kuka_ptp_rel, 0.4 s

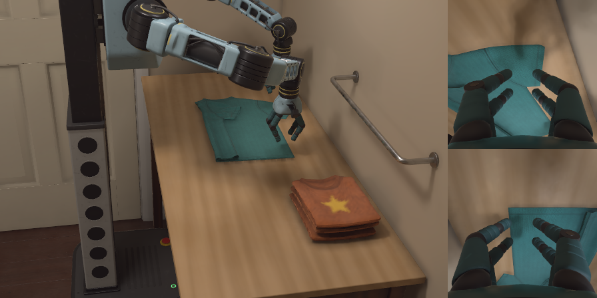R joints 77 35 -101 89 -101 71 58, 486 -144 853, 0 0 -100, -100 2 0, 32, tips 18 -24 131, 19 24 132, -19 25 131, -19 -24 131. L joints 81 26 -104 70 -92 70 12, 547 149 864, -1 0 -100, 84 -55 -1, 31, tips 19 23 131, 19 -24 131, -19 -24 131, -19 25 131. Torso joints 751. Base. Camera -23 -1632 1732, 18 84 -52, 98 -19 3

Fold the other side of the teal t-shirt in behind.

R: PTP_REL {A1 -1.50, A2 -1.10, A3 -0.45, A4 -2.33, A5 -0.67, A6 -1.51, A7 -0.76}
L: PTP_REL {A1 -2.17, A2 -3.31, A3 0.18, A4 -6.54, A5 0.36, A6 -1.17, A7 -3.01}
L: GRIP(32.8)
